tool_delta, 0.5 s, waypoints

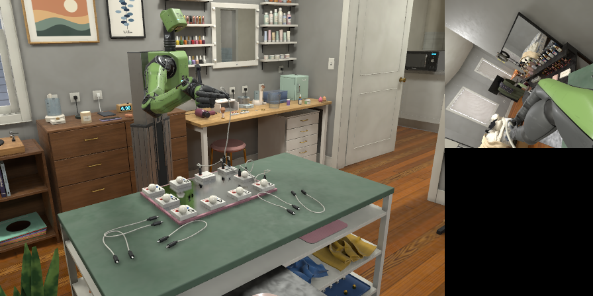R -3 175 1165, 86 1 -51, -51 15 -85, 1, tips 14 34 125, 16 56 127, 6 45 65, -10 42 59. Base. Camera 1415, -1 29 96, 100 2 0

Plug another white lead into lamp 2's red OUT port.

R501500499500500500499t502511497i502489496m500500500r500500500 B500500665
